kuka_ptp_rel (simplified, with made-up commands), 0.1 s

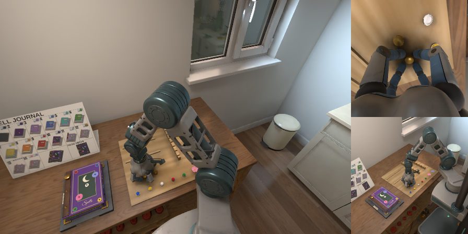R joints 25 -70 31 125 0 24 -68, 434 152 26, 0 0 -100, -38 92 0, 34, tips 0 -27 157, 27 0 157, 0 26 157, -26 0 157. Torso joints 578. Base. Camera 18 136 795, 69 -24 -69, -33 -94 0

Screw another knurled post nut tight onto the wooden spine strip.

GRIP(25.6)
SET_thumb({thumb_x 0.0, thumb_y 2.0, thumb_z 0.0})
SET_index({index_x -2.0, index_y 0.0, index_z 0.0})
SET_middle({middle_x 0.0, middle_y -2.7, middle_z -0.1})
SET_ring({ring_x 2.6, ring_y 0.0, ring_z 0.0})
